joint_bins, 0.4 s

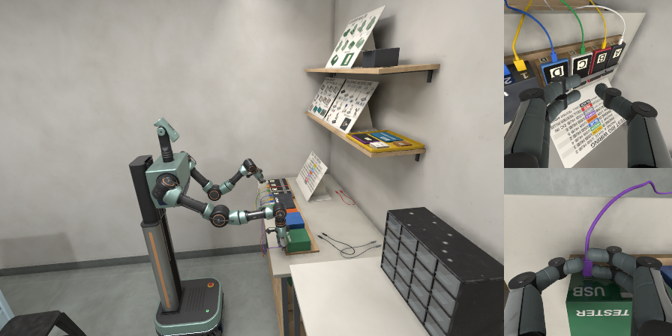R joints 53 5 44 4 -96 -98, 667 -285 858, 2 2 -100, -7 100 2, 5, tips 0 -13 129, 12 7 131, -12 11 130. L joints 33 -7 98 -43 -99 -109, 624 333 1016, 40 57 -71, -10 80 59, 18, tips 0 18 145, 12 -17 146, -12 -17 147. Torso joints 701. Base. Camera 511 -1490 1800, 2 94 -35, 100 -5 -8

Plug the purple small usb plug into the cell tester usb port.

135 128 115 127 133 127 0 128 128 128 128 128 128 128 128 128 128 128 127 128 128 128 36 128 128 128 128 128 128 128 128 128 128 128 128 128
